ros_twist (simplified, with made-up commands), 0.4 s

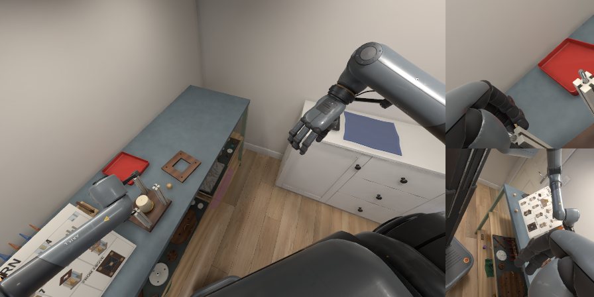R 370 -401 405, -1 0 -100, -17 99 0, 64, tips 17 6 124, 27 87 125, 6 87 125, -16 87 121. L 547 253 155, 0 3 -100, -74 -68 -2, 24, tips 16 -26 123, 25 -67 125, 6 -67 125, -14 -61 121. Base. Camera 123 -27 803, 61 -23 -76, -35 -94 0

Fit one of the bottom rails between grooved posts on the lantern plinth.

right_twist: {linear: {x: 0.000, y: 0.000, z: 0.000}, angular: {x: 0.00, y: 0.00, z: 0.00}}
right_gripper: {position: 0.064}
right_thumb: {thumb_x: 0.000, thumb_y: 0.000, thumb_z: 0.000}
right_index: {index_x: 0.000, index_y: 0.000, index_z: 0.000}
right_middle: {middle_x: 0.000, middle_y: 0.000, middle_z: 0.000}
right_ring: {ring_x: 0.000, ring_y: 0.000, ring_z: 0.000}
left_twist: {linear: {x: 0.000, y: 0.000, z: 0.000}, angular: {x: 0.00, y: 0.00, z: 0.00}}
left_gripper: {position: 0.036}
left_thumb: {thumb_x: 0.000, thumb_y: 0.005, thumb_z: 0.000}
left_index: {index_x: 0.001, index_y: -0.007, index_z: 0.000}
left_middle: {middle_x: 0.000, middle_y: -0.007, middle_z: 0.000}
left_ring: {ring_x: -0.003, ring_y: -0.019, ring_z: 0.000}
cmd_vel: {linear: {x: 0.000, y: 0.000}, angular: {z: 0.000}}
